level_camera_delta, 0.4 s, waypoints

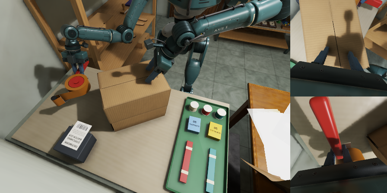R -355 549 545, -5 94 -34, 99 0 -13, 22. L 10 436 433, -52 86 2, 3 0 100, 61. Base. Camera 682, -1 81 59, 100 1 0

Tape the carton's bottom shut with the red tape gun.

R500499500499500500478 L495507472500496499500 B477515484
